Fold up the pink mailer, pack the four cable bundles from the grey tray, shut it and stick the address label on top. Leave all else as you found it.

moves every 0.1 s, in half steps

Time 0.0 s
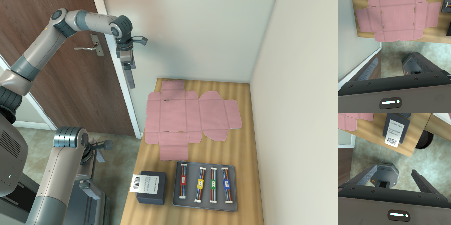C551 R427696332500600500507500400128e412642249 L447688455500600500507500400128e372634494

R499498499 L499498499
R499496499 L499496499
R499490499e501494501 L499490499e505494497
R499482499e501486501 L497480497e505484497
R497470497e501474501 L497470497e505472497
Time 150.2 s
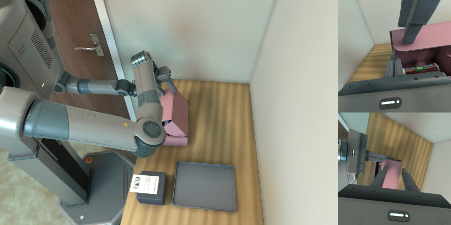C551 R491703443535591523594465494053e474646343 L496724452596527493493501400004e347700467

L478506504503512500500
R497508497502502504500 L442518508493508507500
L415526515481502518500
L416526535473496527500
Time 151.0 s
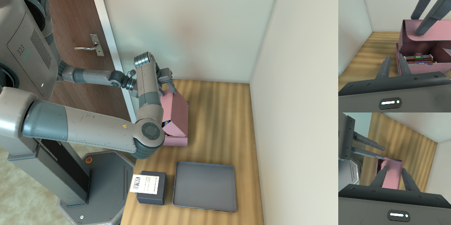C551 R490705443531592524595469494054e473647342 L483730460589543487493484401030e340696485

R500502497 L518538500
L508532499
hold
hold
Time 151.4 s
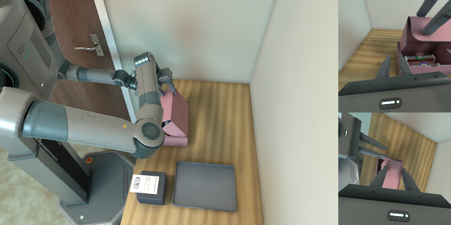C551 R490705443531592524595469494054e473647342 L486732461589544486493482402030e344696487

hold
hold
R500516497500500503500
R496528499499500507500
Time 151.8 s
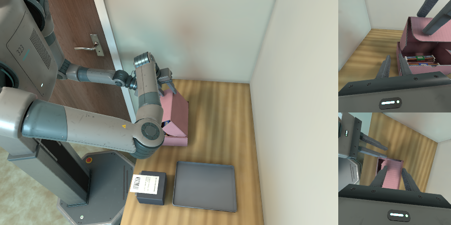C551 R490705443531592524595469494054e473647342 L486732461589544485493481402030e344696487

R489544498
R484550500
R483554498500502500500
R486554498501502496500
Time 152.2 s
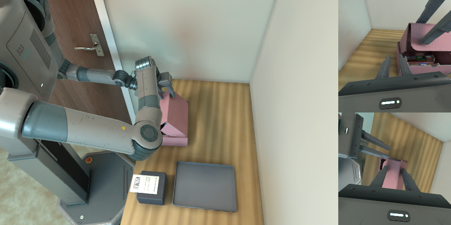C551 R488712443528593524596472494054e471651342 L486732461589544485493481402030e344696487

R491552498499502492500
R496552496499500489500
R500552497498500487500
R499546499498500485500
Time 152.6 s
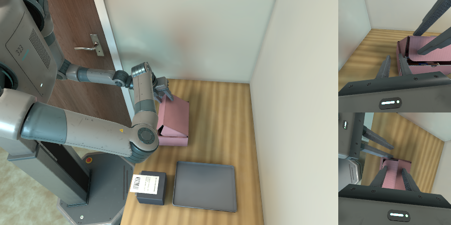C551 R485718443533591524594467494054e468655343 L486732461589544486493481402030e344696487

R497544497498502485500
R493542496499502486500e485522505
R483534498
R469532499
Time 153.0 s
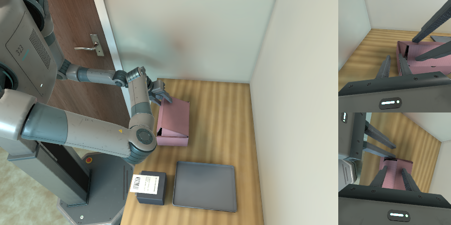C551 R484723443541588523591460494055e466658344 L486732461589544485493481402030e344696487

R462542498
R462552498500500506500
R464562498499500510500
R464574498498500517500
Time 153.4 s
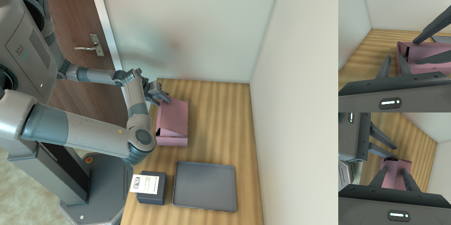C551 R482723444546586524589455493057e465660345 L486732461589544486493481402030e344696487

R464584498
R464592498499498526500
R466598496499498528500
R466602496
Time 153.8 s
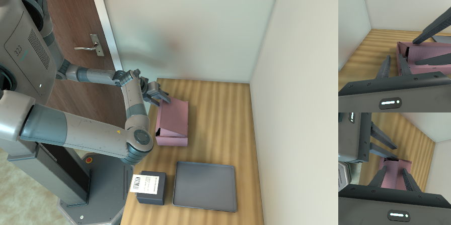C551 R482724444548584523587452492059e464661345 L486732460589544486493482402030e344696487

R504502504499500501500 L503504503499500501500
R504502504499500501500
hold
hold
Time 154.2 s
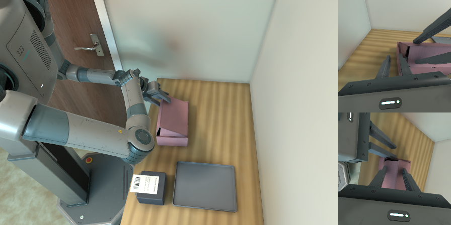C551 R483723444549584522587451492056e464661346 L486732461589543485493480402030e343696487

hold
hold
R501500501502498513500
R508492499504496520500
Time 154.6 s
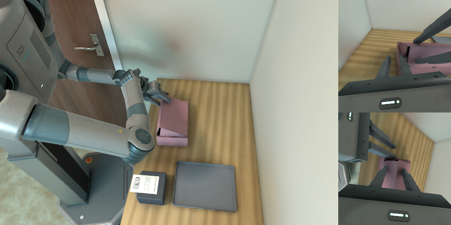C551 R483723444549584522587452492055e464661346 L486732461589544485493480402030e344696488

R517490499503496524500
R524492497503498521500
R528500498501500517500
R525510496502500513500
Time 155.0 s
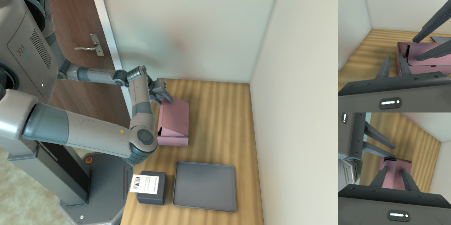C551 R485722444538589524592462493054e467658344 L487732461589544485493480402030e344696488

R518516497502500504500
R513522498
R504526498501500496500
R501526499500500494500
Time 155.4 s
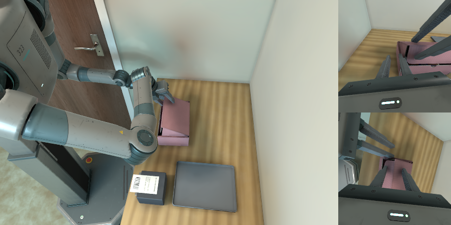C551 R487724444537590524593464494054e466658343 L487732461589543486494481402030e344696487

R499522499
hold
hold
hold
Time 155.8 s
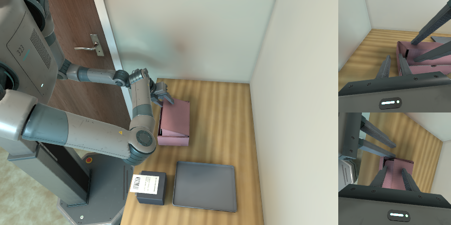C551 R486725444539589524592461494054e465659343 L487732461589543486494481402030e344696487

hold
hold
R487506499500502500500
R472506499501502499500
R462510501e489512504
